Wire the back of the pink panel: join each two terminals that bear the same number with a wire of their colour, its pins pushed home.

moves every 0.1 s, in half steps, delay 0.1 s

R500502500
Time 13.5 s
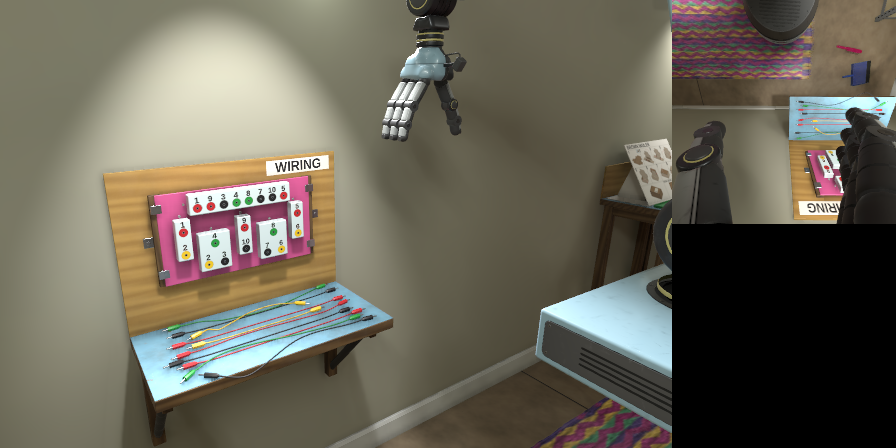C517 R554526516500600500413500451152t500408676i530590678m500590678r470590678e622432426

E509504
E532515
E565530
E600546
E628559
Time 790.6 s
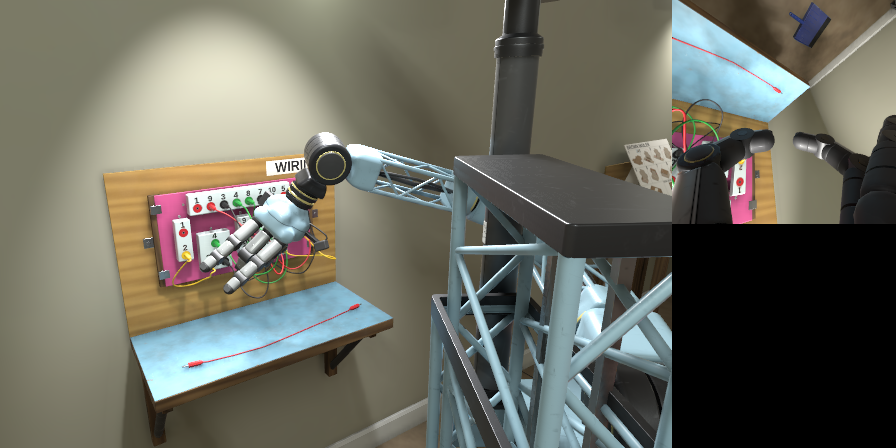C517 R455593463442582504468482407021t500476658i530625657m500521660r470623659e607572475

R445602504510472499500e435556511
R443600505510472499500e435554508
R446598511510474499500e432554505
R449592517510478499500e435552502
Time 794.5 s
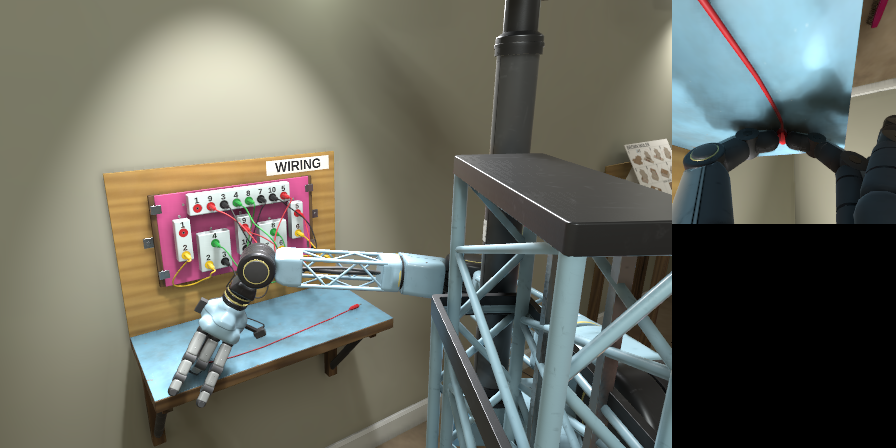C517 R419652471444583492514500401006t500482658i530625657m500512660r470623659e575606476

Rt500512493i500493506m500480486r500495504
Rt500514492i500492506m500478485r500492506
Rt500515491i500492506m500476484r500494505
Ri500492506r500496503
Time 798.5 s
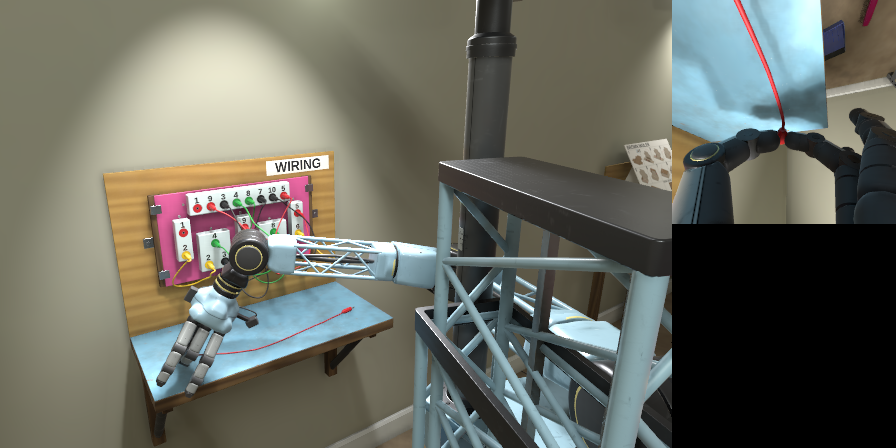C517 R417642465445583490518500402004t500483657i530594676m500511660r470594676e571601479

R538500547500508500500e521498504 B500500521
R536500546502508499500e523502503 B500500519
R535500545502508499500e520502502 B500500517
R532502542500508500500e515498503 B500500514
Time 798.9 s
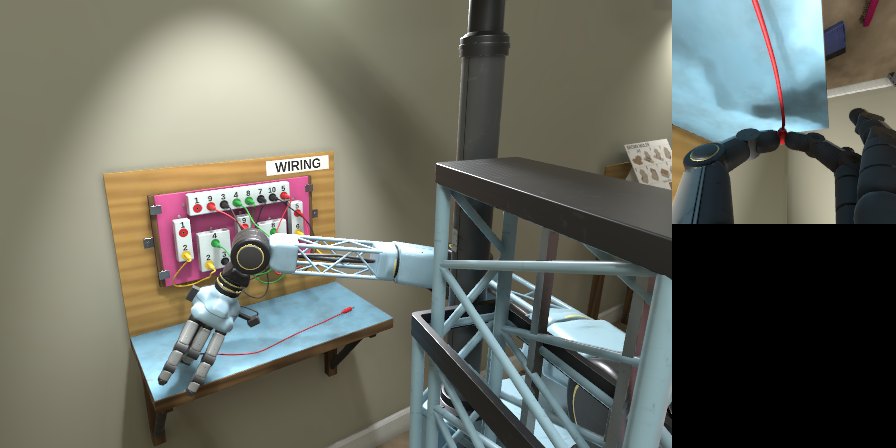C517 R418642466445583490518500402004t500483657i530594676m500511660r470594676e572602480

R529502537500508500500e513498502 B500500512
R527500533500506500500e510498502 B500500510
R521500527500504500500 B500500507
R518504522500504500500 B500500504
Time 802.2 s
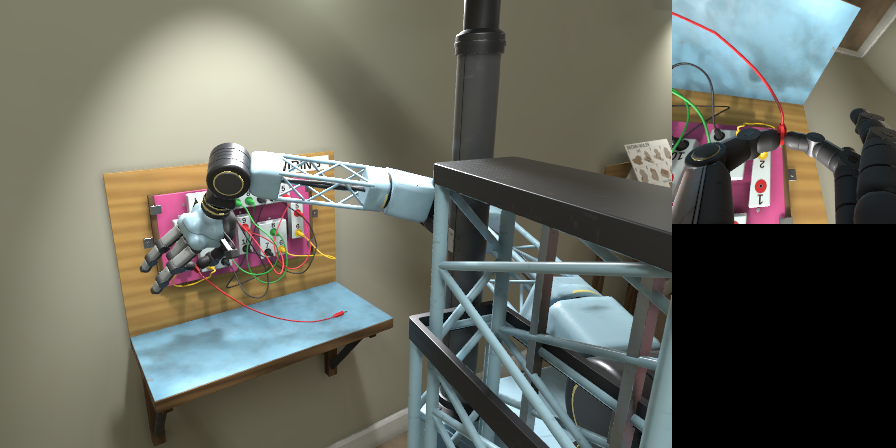C517 R420597486459584535426491433004t500483659i530595676m500510661r470595676e565564476

R485460537500524500500
R485470541500516500500t500515490i500499501m500477485r500499500
R487478540500510500500t500512492i500497501m500482489r500497501e453490483
R487486538t500509494m500486492r500497501e460500487
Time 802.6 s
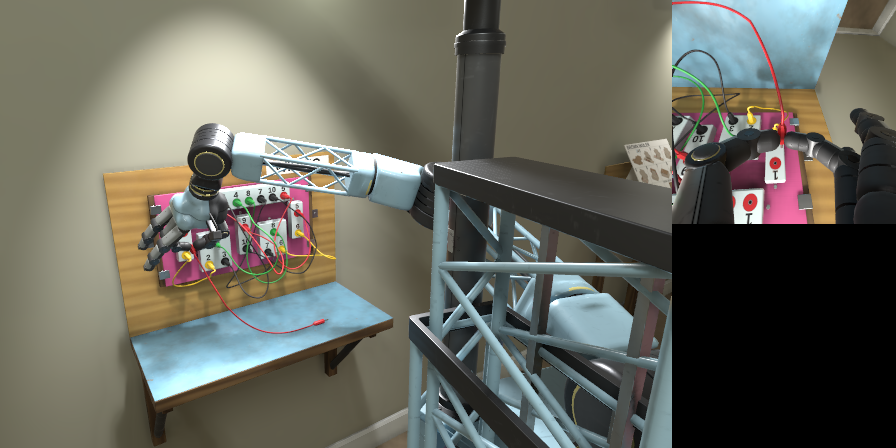C517 R417589494465584540417491445004t500483659i530595676m500510661r470594677e557557471

R488490530m500488493r500499500e465502488
R493494521i500501500r500501500e470500490
R498496514e476500492
hold
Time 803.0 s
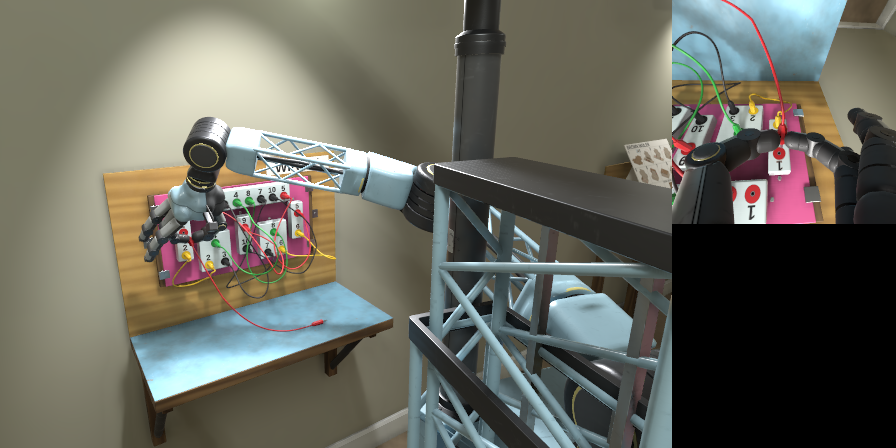C517 R415587499465585541416491446004t500483659i530593677m500511661r470593677e554557470

hold
hold
hold
R504500503
R505500506500502500500 B500500502
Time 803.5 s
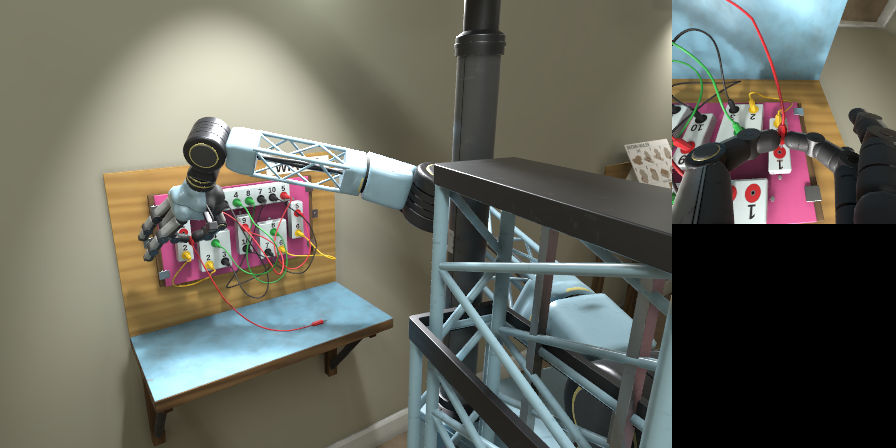C517 R415587500465584541416491446004t500483659i530594677m500511661r470594677e554557470

R508502507 B500500505
R510502506 B500500508
R512500510500502500500 B500500510
R516500514 B500500512
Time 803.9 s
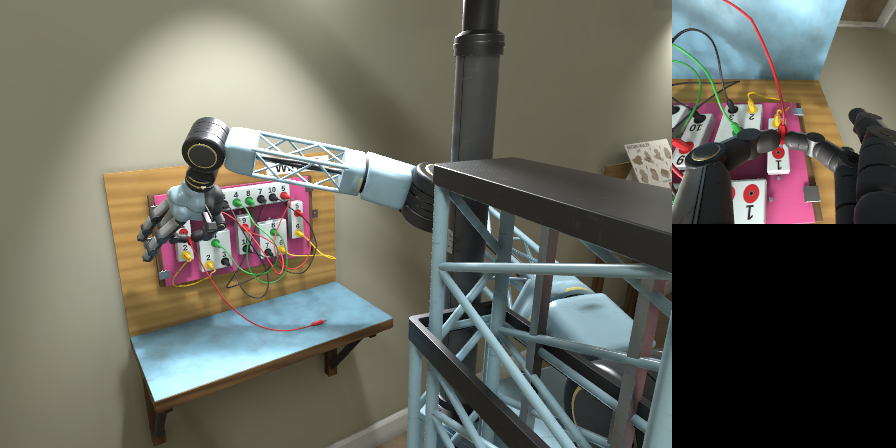C517 R414587499465584541416491446004t500483659i530594677m500511661r470594677e553556470

R520502519500504500500 B500500515
R527502525500506500500e501506502 B500500517
R529500531500506500500e503506503 B500500519
R533500536500506500500e506504504 B500500520
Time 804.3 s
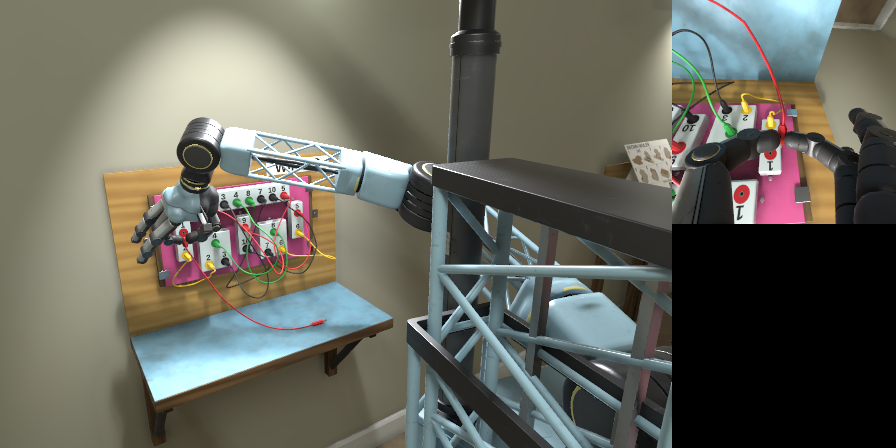C517 R412587497465584540417491445004t500483659i530594677m500511661r470594677e551556470

R537500541500508500500e512500503 B500500522
R542500546500508500500e515500505 B500500523
R545502549500508500500e517500506 B500500524
R549500552500510500500e522500507 B500500525
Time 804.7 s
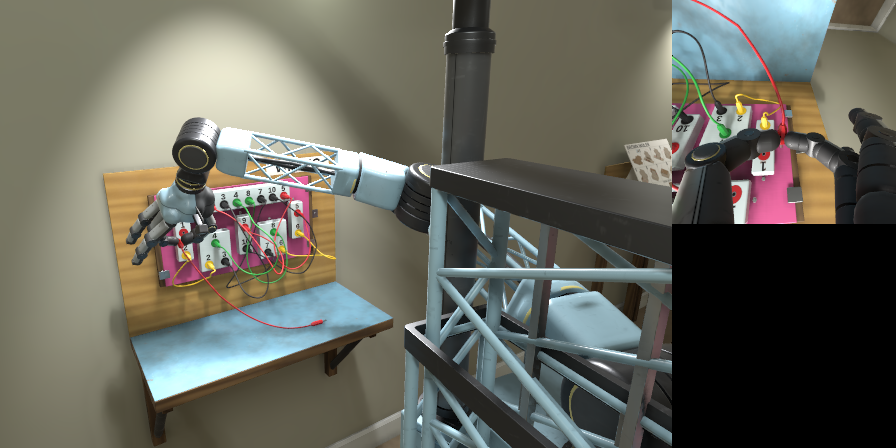C517 R410587494464584540418491444004t500483659i530594677m500511661r470594677e549557471

R548500553500510500500e522502507 B500500526
R549502553500510500500e521500508 B501500527
R548502552500510500500e519500507 B501500528
R549500554500510500500e521498506 B501500527
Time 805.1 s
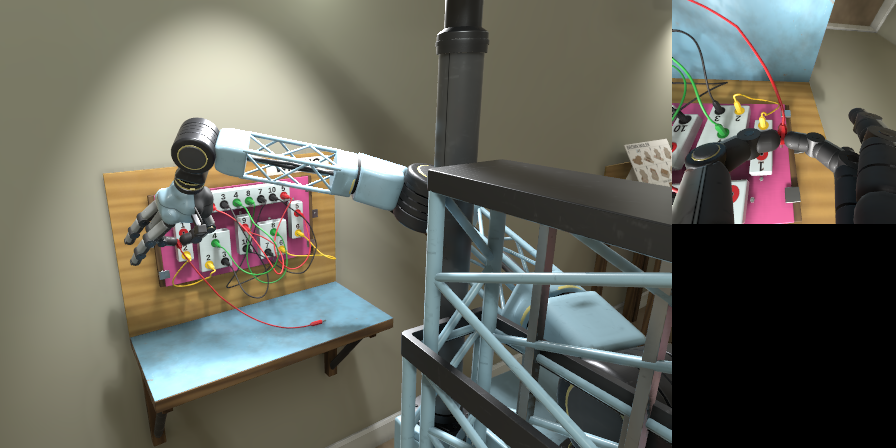C517 R409587494464584540418491444004t500483659i530594677m500511661r470594677e549557471

R550500555500510500500e521498507 B501500525
R554500559500510500500e525498508 B501500523
R555500561500510500500e529500510 B500500521
R551502559500510500500e524500509 B499500519
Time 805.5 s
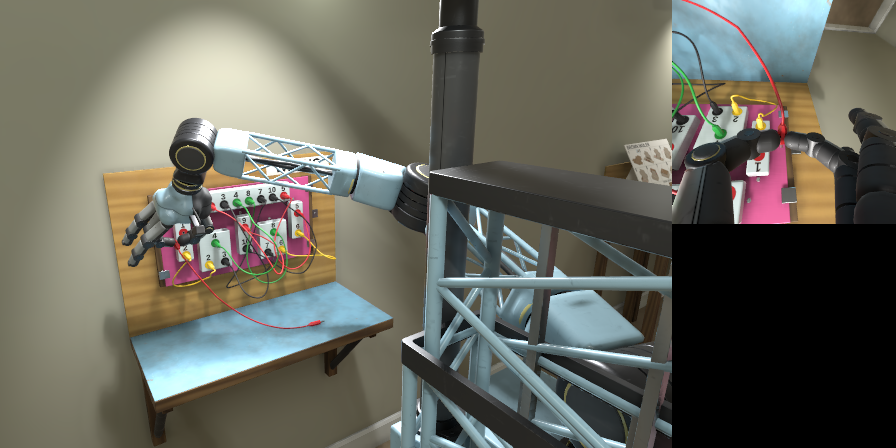C517 R409587493464584540418491444004t500483659i530594677m500511661r470594677e549557473

R548502556500510500500e524498508 B499500518
R545502549500508500500e515496505 B499500516
R540500544500508498500e515498504 B499500514
R537500541500508500500e510498502 B500500512
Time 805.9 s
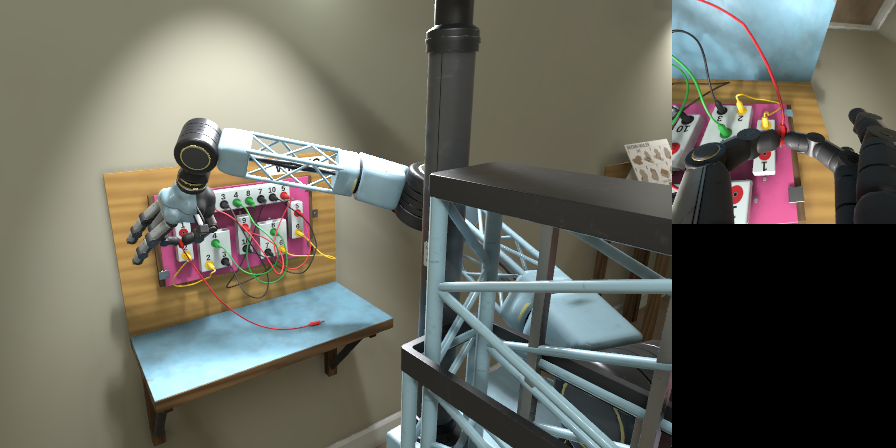C517 R410587495464584540417491444004t500483659i530594677m500511661r470594677e550557474

R533500536500506500500e508498503 B501500510
R531502532500506500500e506498501 B501500507
R526500527e504500501 B501500504
R521502522500504500500
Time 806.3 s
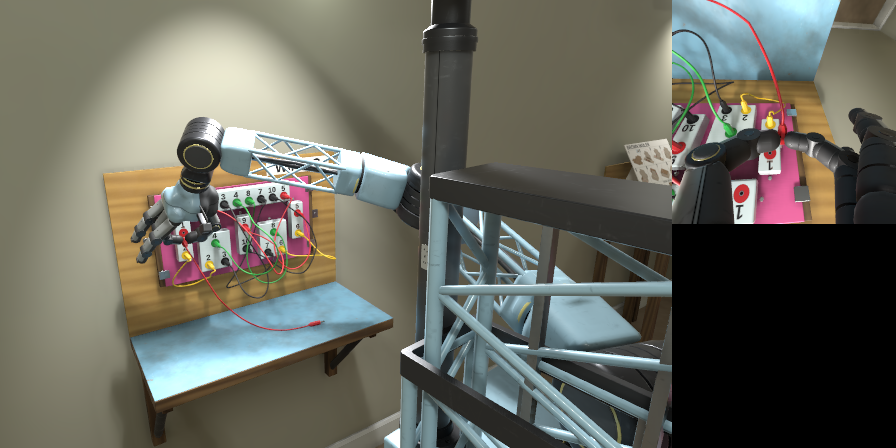C517 R412587497464584541417491445004t500483659i530594677m500511661r470594677e551558475

R518502518
R516502512
R509502507500502500500
R504500504
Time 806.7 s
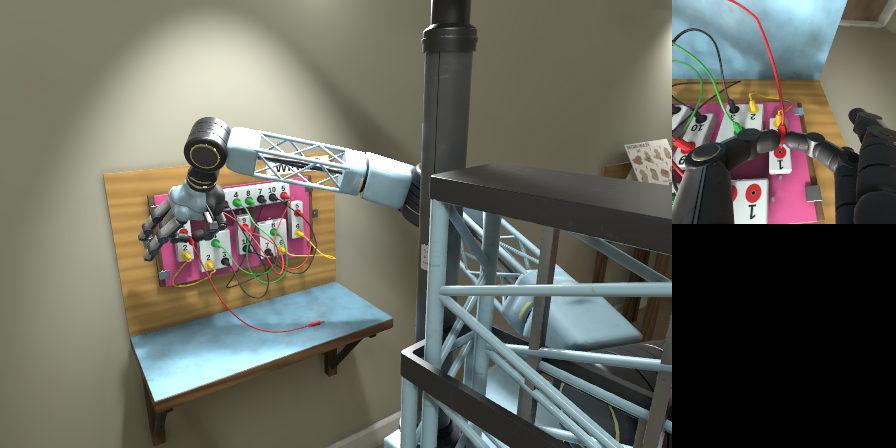C517 R415587500465584541416491447004t500483659i530594677m500511661r470594677e553558476

hold
hold
hold
hold
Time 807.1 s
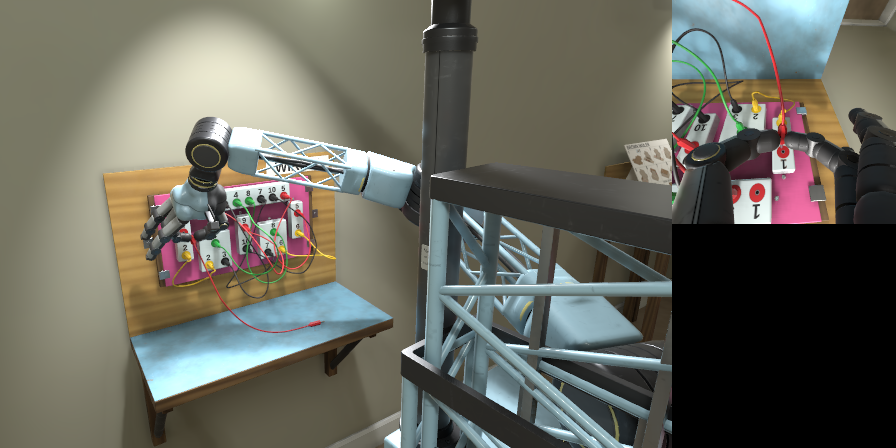C517 R416587501465584541415491447004t500483659i530594677m500511661r470594677e554557476

R502500500499500494500
R500500500501500488500
R498500498499500478500
R498502498500498468500i500501499m500487493r500501499
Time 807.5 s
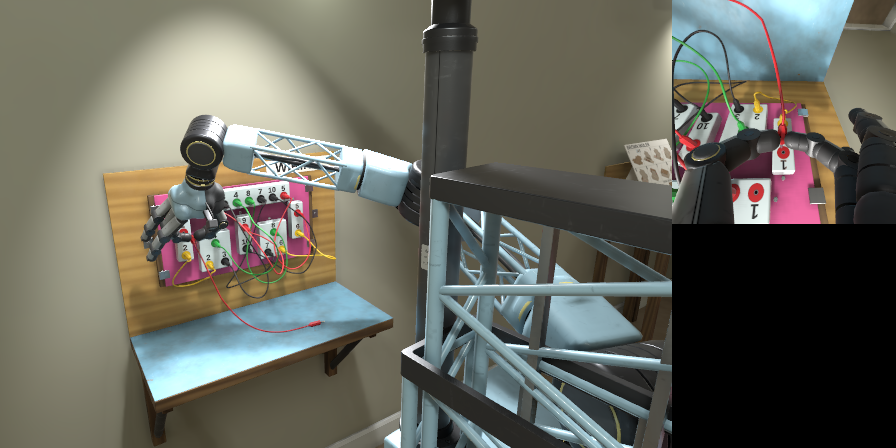C517 R415587501470586541415496447004t500483659i530593677m500511661r470594677e552556475

R496500497499498462500e401476447
R496500497499498460500t500511493m500484491
R498502498499500460500t500513492m500482489
R498502498499500462500t500514491m500479487
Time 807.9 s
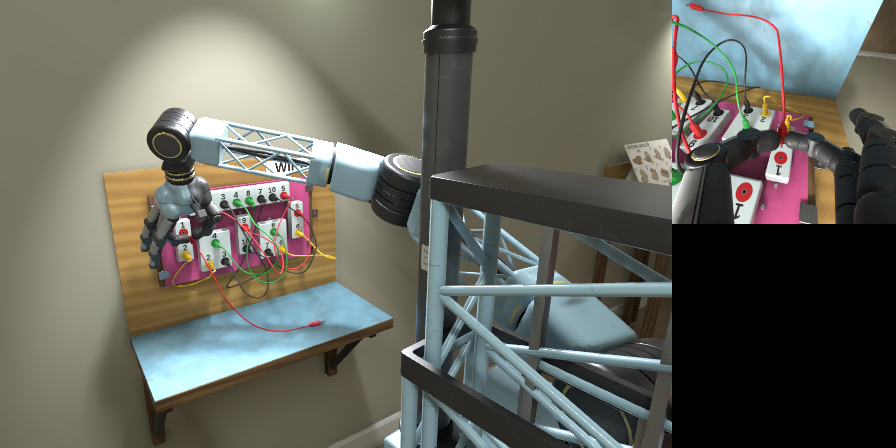C517 R415587500493591540418517446004t500483658i530594676m500511661r470595676e537552467

R498500496500500470500t500515490m500477485e414480436
R500500498500500480500t500517488m500475482
R504498500501500490500t500515489m500477484r500499500
Rt500514491i500499501m500479486r500499501
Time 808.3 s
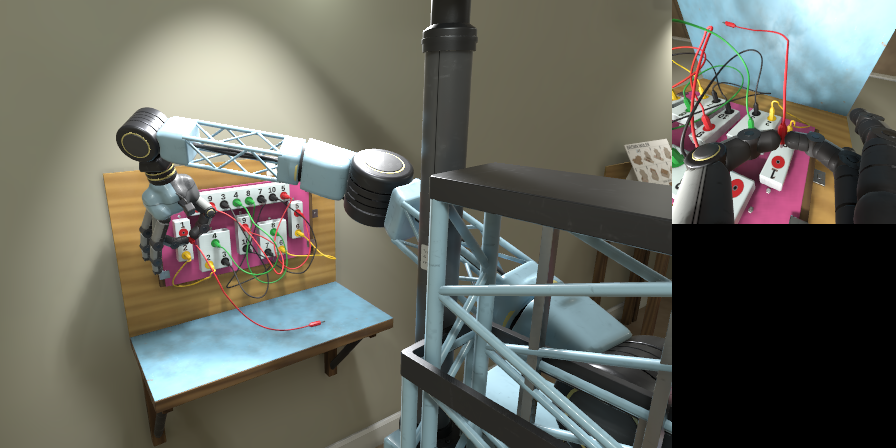C517 R415587500510591539423532445004t500484659i530594676m500511661r470595676e522548457

Rt500511493i500497502m500484490r500497502
Rt500508495i500497501m500487493r500498501
R502502502i500499500r500499500
R499500506i500501499r500501499e479492480
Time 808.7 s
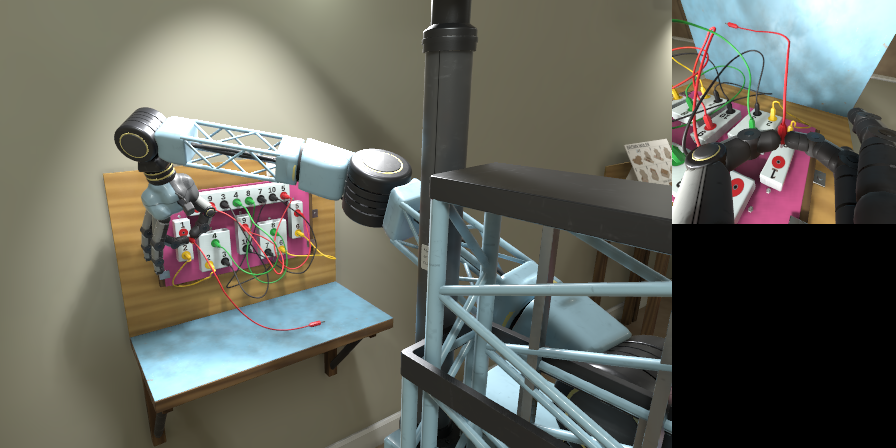C517 R415587500511591540423533445004t500483659i530592677m500511661r470592678e521548456

R493496513e475486473
R488492520e466486466
R487492522500500502500i500501500r500501500
R486492522i500501500
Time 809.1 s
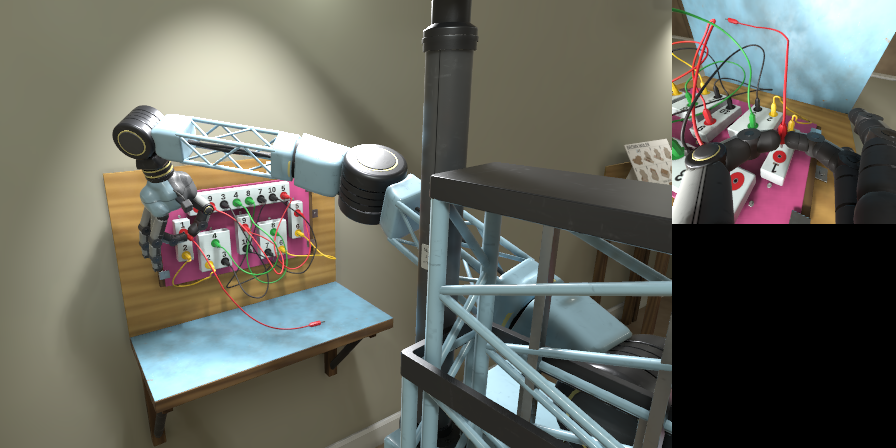C517 R413586503511591540423533446004t500483658i530593677m500511662r470593677e519546453

R490492517
R494500515m500487492
R497506512
R501506508
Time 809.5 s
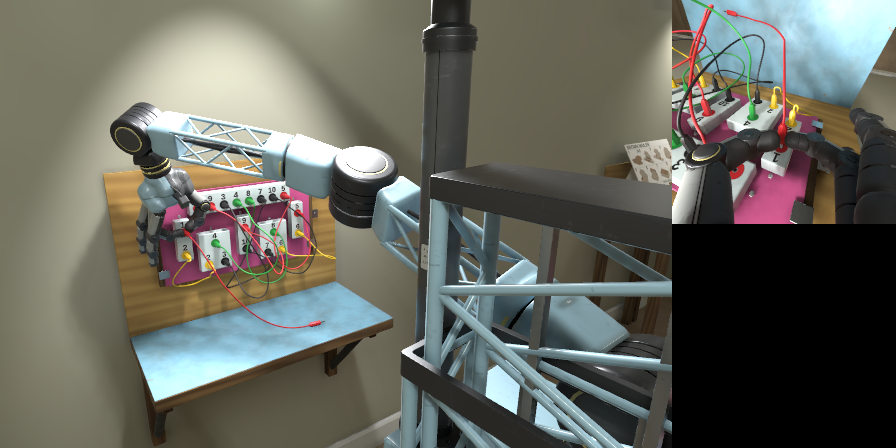C517 R410585506510591540423532446004t500483658i530594676m500511661r470594677e515546450

hold
R502502500
hold
hold
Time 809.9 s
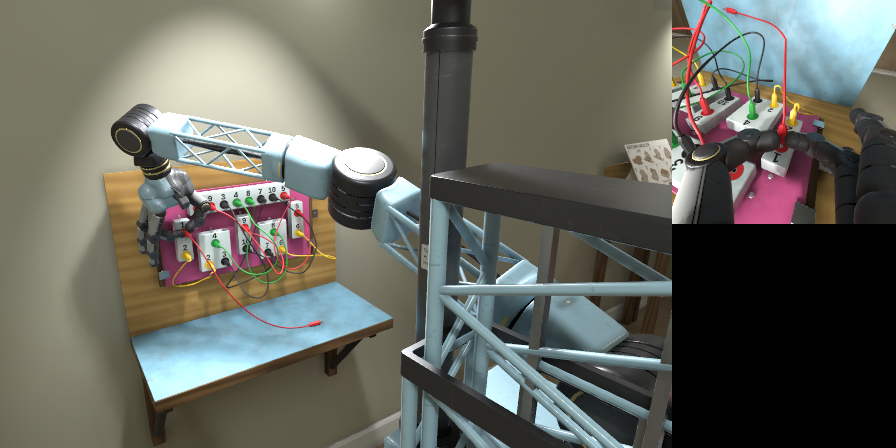C517 R410585507510591540423532446004t500483658i530594676m500511661r470594677e514547449

R502502502
R500504504
R499506506
R499508508
R501506508
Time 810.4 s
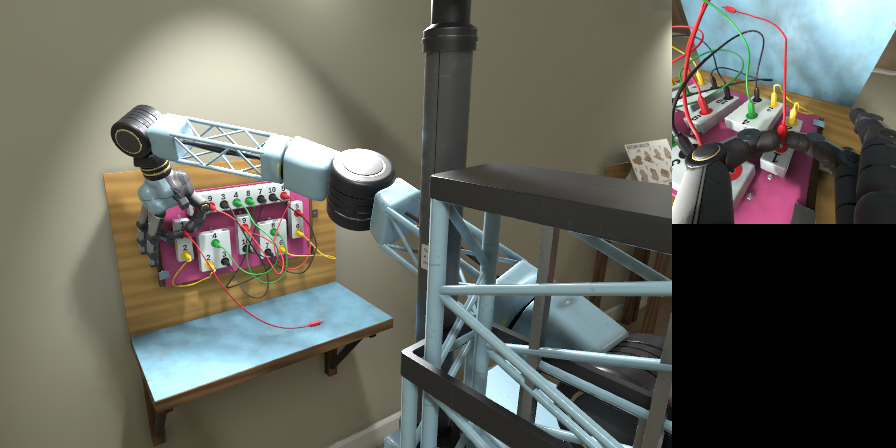C517 R410586508510591540423532446004t500483658i530594676m500511661r470594677e513547449

R501506508
R499504506t500510494m500485490
R499504506t500511493m500482489
R501500506t500513492m500480487
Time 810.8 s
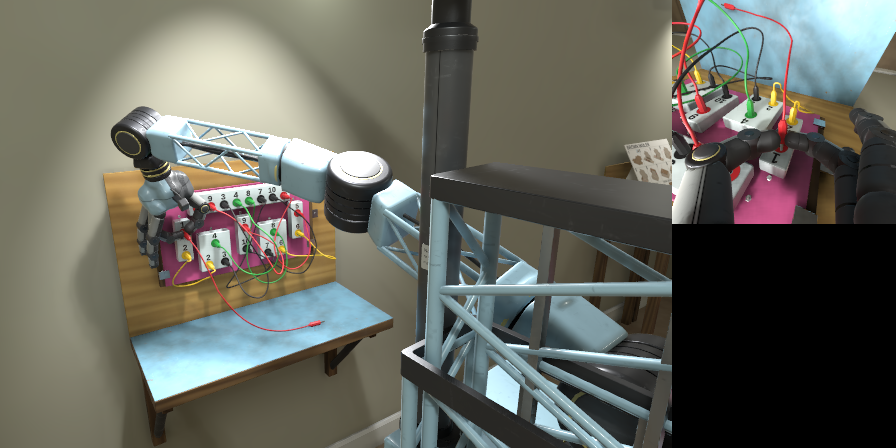C517 R409587509510591540423532446004t500484658i530594676m500511662r470594677e512548448

Rt500510494i500498501m500485490r500498500
R501500506i500499500r500499500
Rt500509495m500485491r500499500
R498500502t500508495m500487492r500501500
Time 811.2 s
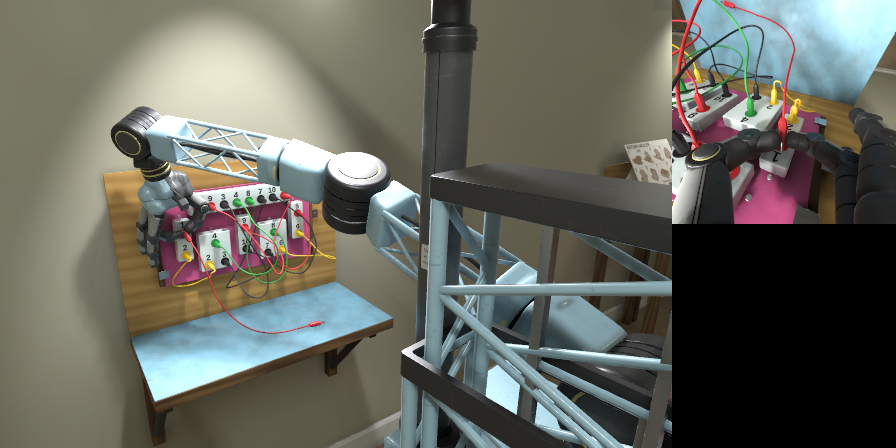C517 R409587510510591540422532446004t500484658i530593677m500511662r470593677e511548448

R500500504i500501500
R500500504
R500500504
R500500504
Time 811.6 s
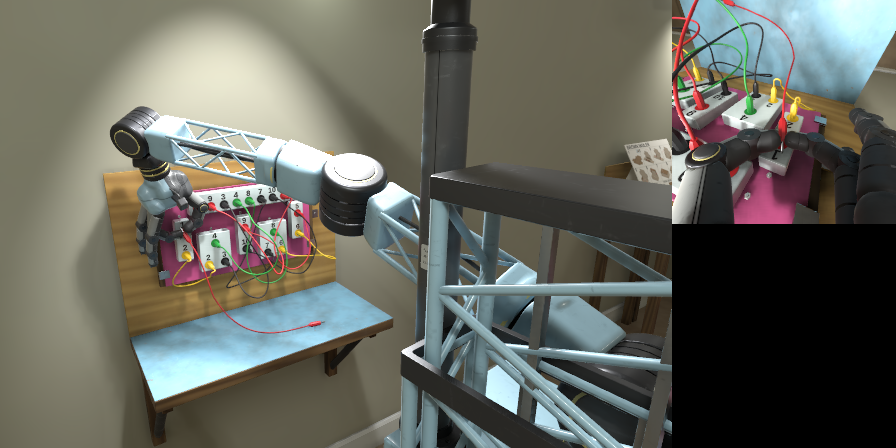C517 R408587510510591540423532446004t500484658i530594677m500511662r470594677e510549447

hold
R504502502
hold
hold
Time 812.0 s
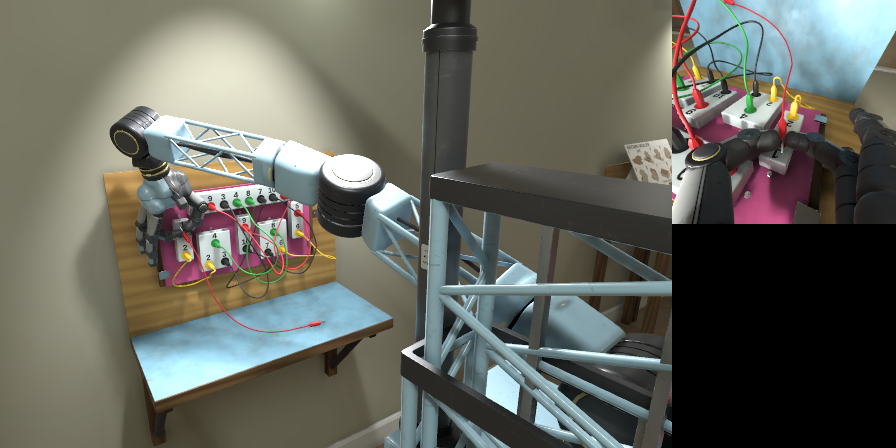C517 R408586511510591540423532446004t500484658i530594677m500511662r470594677e509549446

hold
hold
hold
Re485492480
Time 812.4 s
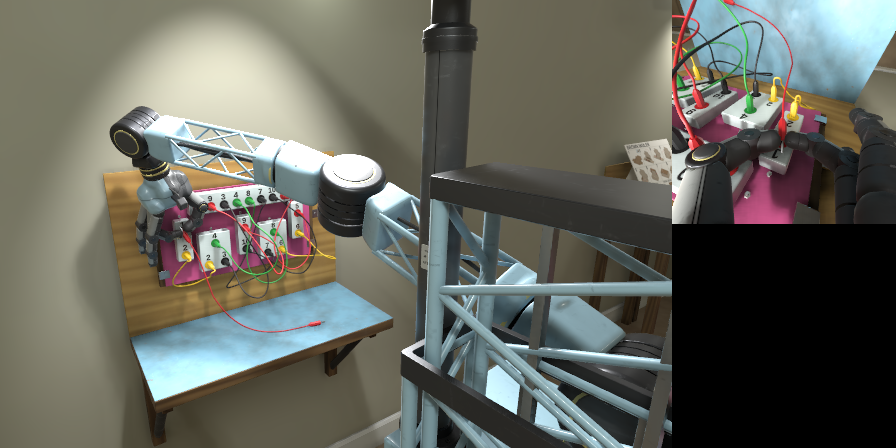C517 R408586511510591540423532446004t500484658i530594677m500511662r470594677e509549446

Re485484476
Ri500501500m500486491r500501499e485482474
Rt500509495m500485491e483484476
Rt500508495m500487491e483484474
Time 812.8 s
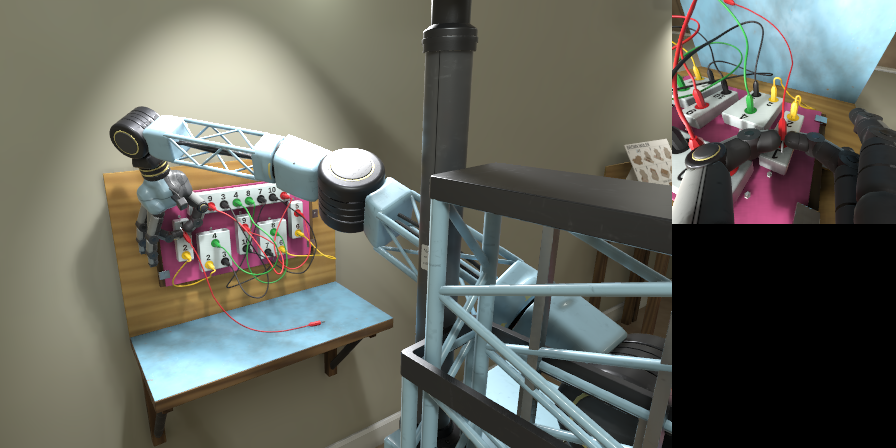C517 R408586511510591540423533446004t500484658i530594677m500511662r470594677e509546445

Ri500499500
Re483488474
Re483486472
R504500500m500486491e480486470
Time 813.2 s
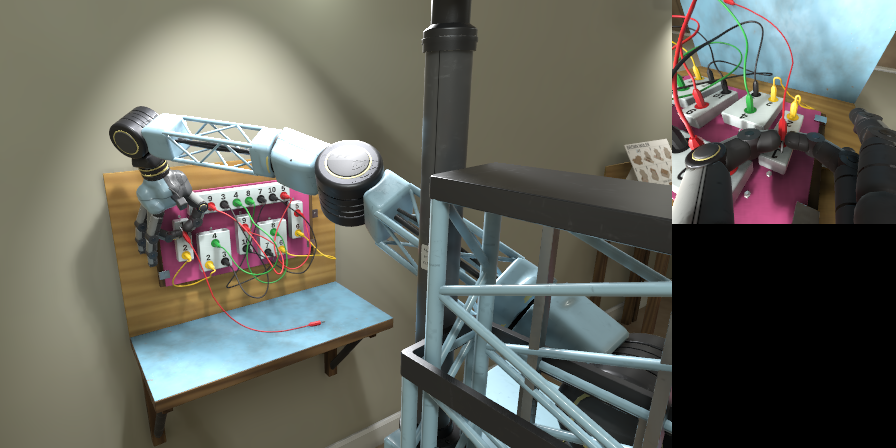C517 R408587511510591540423532446004t500484658i530594677m500511661r470595676e509542442

Rt500509495m500485491e481490474
Rt500508495m500487491e481492474
Re481492474
Re479494472
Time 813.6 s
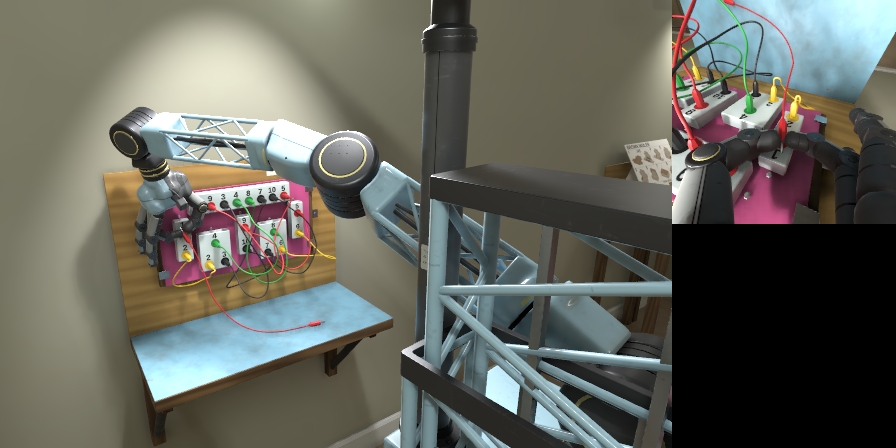C517 R408586511510591540423532446004t500484658i530594677m500511661r470595676e508538439

R505502495
R509502491
R516502484
R519504472500498502500
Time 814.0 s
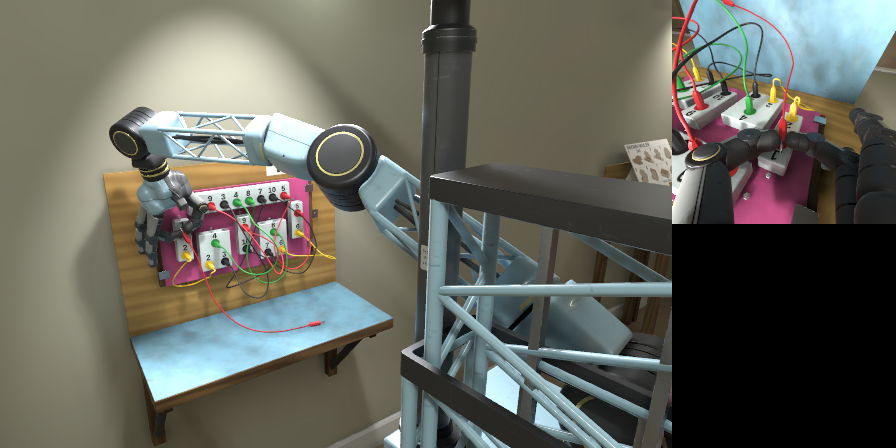C517 R408586510510591540423532446004t500484658i530594677m500511661r470595676e509535437

R520510461501494506500
R519520457499490510500t500509495m500485491
R517532454498486514500t500511493i500501500m500482488
R512544450498482520500t500512492m500480486
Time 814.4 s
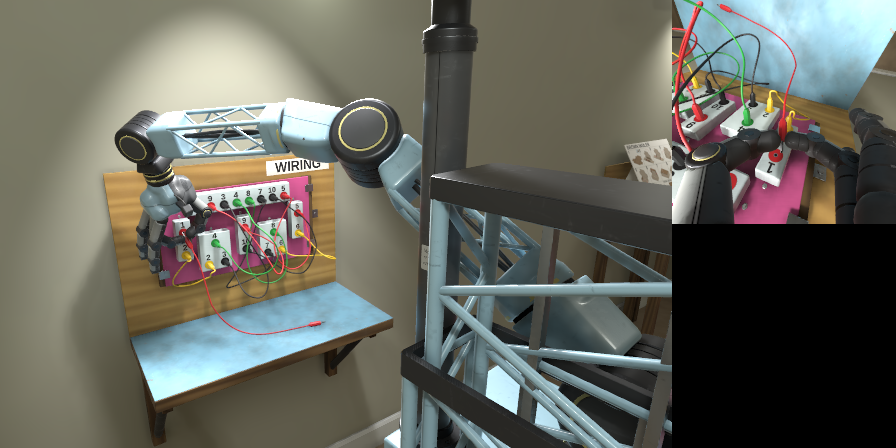C517 R411589503505591541423530443004t500484658i530594677m500511661r470595676e519524438

R512550448499478524500t500514491m500477484
R512556448499474526500t500515490m500475482
R508560451497470525500t500516490m500474482
R505562461495468523500
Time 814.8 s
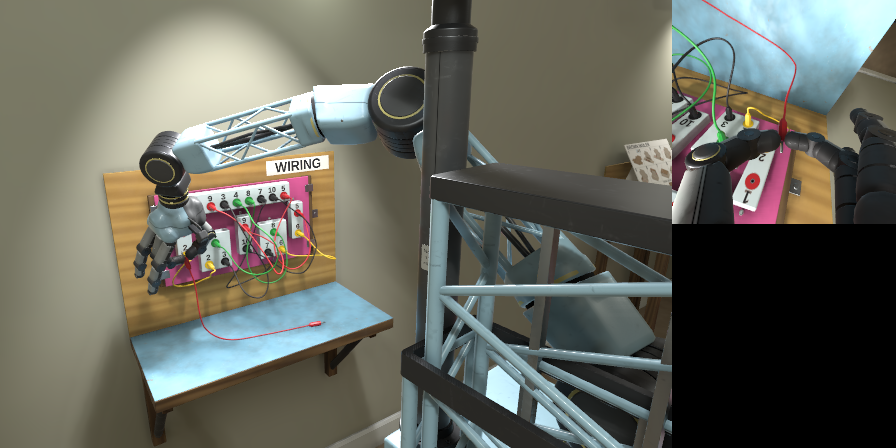C517 R413598493486590541429520433004t500484658i530595677m500511661r470595676e535513440

R503564475492466521500
R500566486490464519500
R501566490490462517500
R499568490492462515500
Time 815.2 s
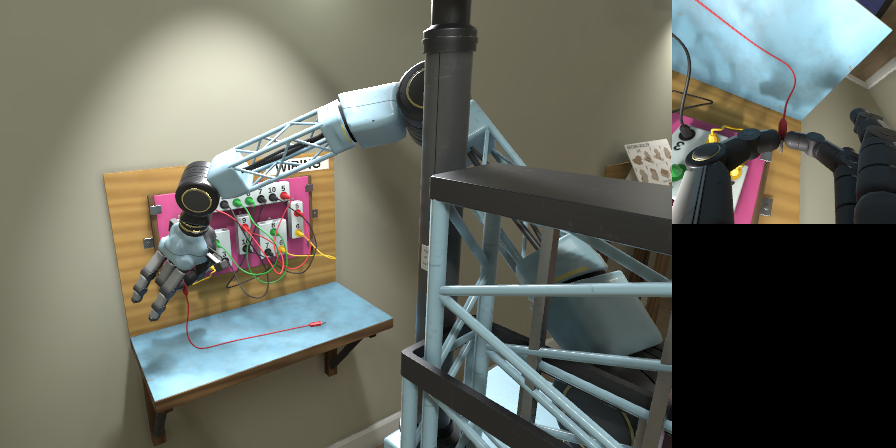C517 R413611486465588532444508418004t500483659i530595677m500511661r470595676e546512446

R497568492492462515500
R497566492492464515500e529576571
R496562497492468515500e526584569
R490556499493472511500
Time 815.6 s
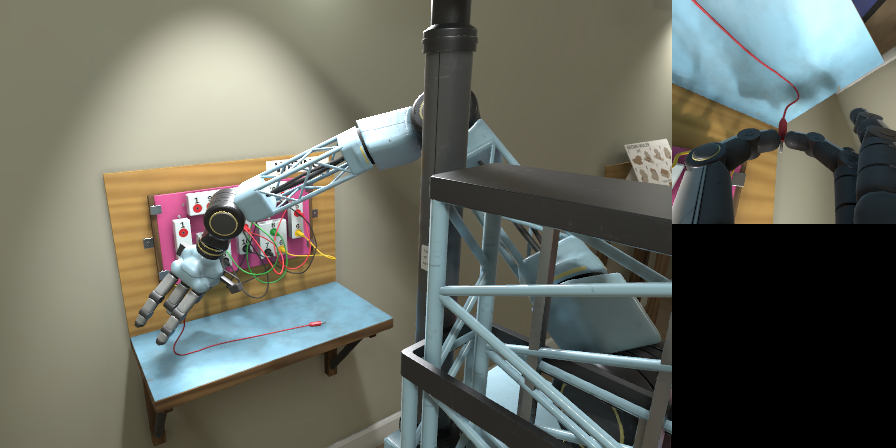C517 R412624484450585517466499406004t500483659i530595677m500511661r470595676e555523459

R484552502495476507500
R481548506497482504500
R479544509496484502500t500515490i500499500m500476483r500499501
R479542507496486500500t500514491m500479485e470556518
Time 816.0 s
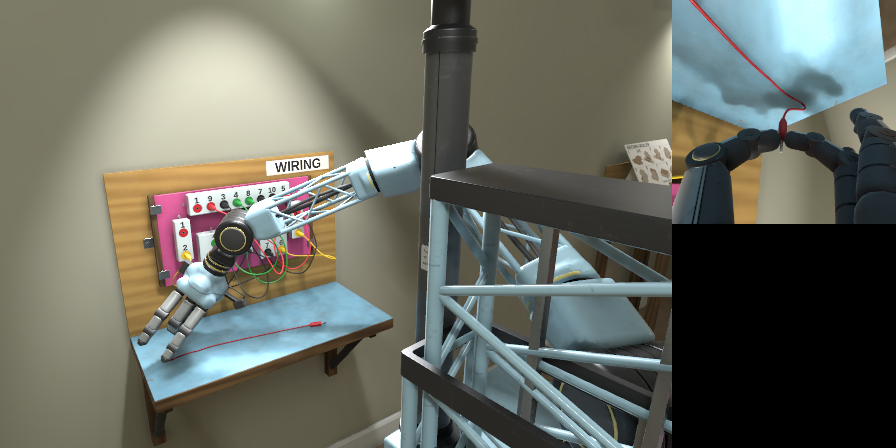C517 R409635483444583504483494402004t500483659i530595677m500511661r470595676e557539469

R479542507496486500500t500510493i500497501m500484489r500496502e467550512
R478534505498490502500t500508495m500487492r500497501e469544508
R483532506500492502500i500499500r500499500
R486524504i500501499r500501499
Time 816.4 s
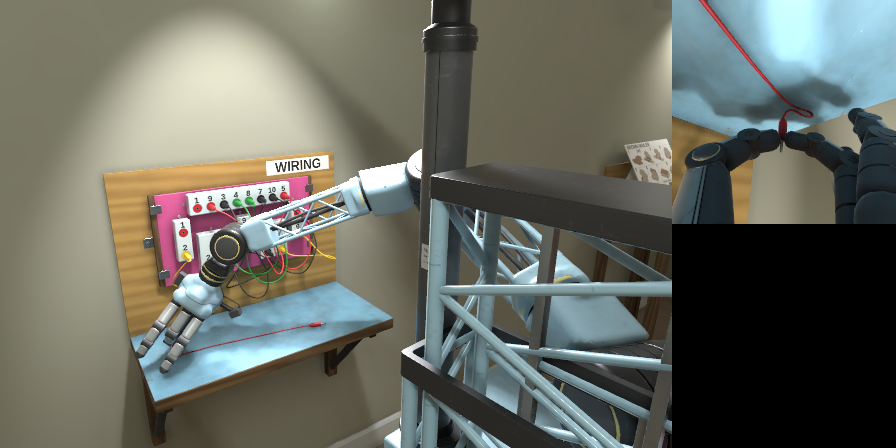C517 R404643484444583497493491401004t500483659i530593677m500511661r470592677e554551473

R488520501500498500500t500509494m500486491r500502499
R490518501m500487492
R490518501t500510494i500501500m500485490r500502500
R490516501t500509494m500486491r500501500
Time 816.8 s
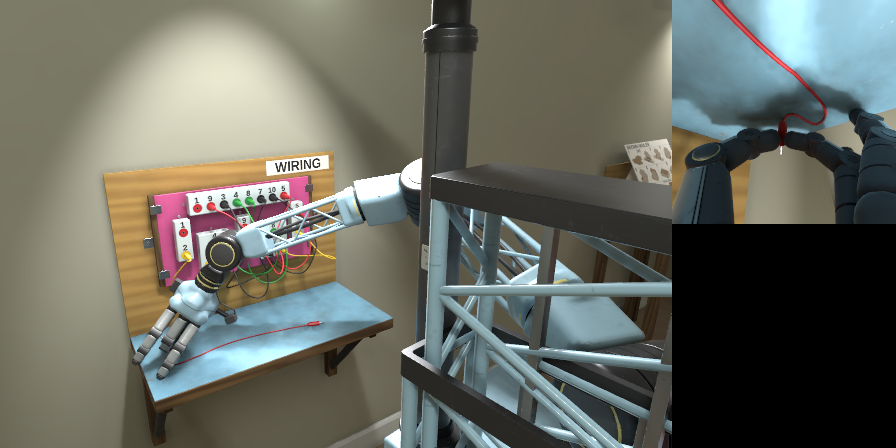C517 R401647485444583496495491401004t500483659i530595676m500511661r470593677e551556474

R490518501t500511493m500483489
R492518501t500512492m500481487
R494518501t500514491i500496502m500479486
Rt500515490m500477484
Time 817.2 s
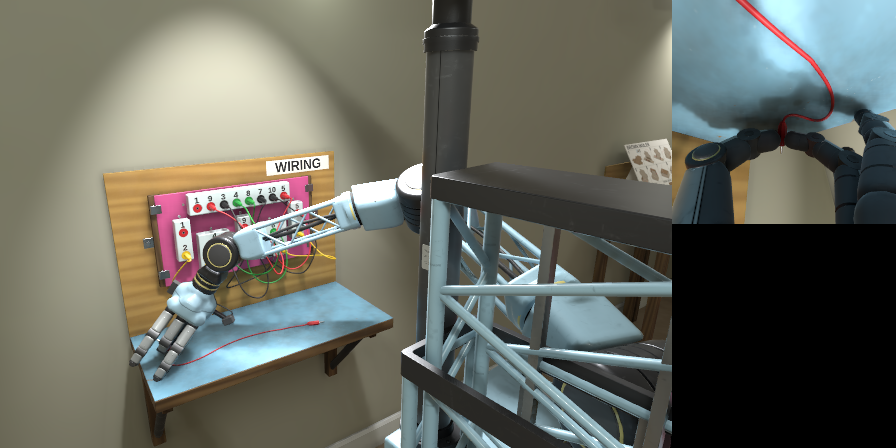C517 R399648485444583494495489401004t500483659i530600674m500511661r470594677e549559475

Rt500517489m500475482
hold
Ri500494503
hold
